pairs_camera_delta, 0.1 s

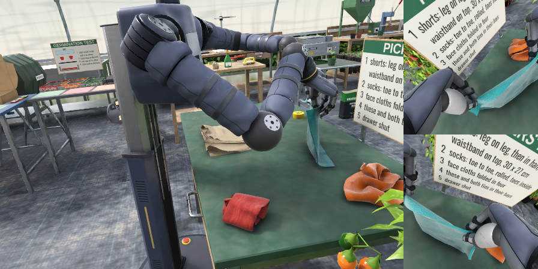R 396 -84 895, 8 82 57, 99 -1 -13, 0, tips 15 37 126, 23 50 125, 3 50 126, -13 47 122, -28 49 109. L 434 -152 1049, -1 98 21, -94 -8 32, 0, tips 14 -38 125, 20 -52 126, 4 -51 126, -13 -47 122, -28 -49 110. Base. Camera 1317, -9 -92 -38

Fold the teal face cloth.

R: position x=-21 y=+17 z=+12 rotation rx=+0.0 ry=-0.4 rz=+2.3 thumb thumb_x=+2 thumb_y=+25 thumb_z=-9 index index_x=-2 index_y=-10 index_z=-4 middle middle_x=+1 middle_y=-6 middle_z=-3 ring ring_x=+0 ring_y=+0 ring_z=+0 little little_x=+0 little_y=+1 little_z=+0 | L: position x=-21 y=+16 z=+13 rotation rx=+0.2 ry=-1.2 rz=+1.5 thumb thumb_x=+3 thumb_y=-22 thumb_z=-8 index index_x=+0 index_y=+12 index_z=-5 middle middle_x=+1 middle_y=+7 middle_z=-3 ring ring_x=+0 ring_y=+0 ring_z=+0 little little_x=+0 little_y=+0 little_z=+0 | base forward=+0 left=+0 turn_left=+0.0
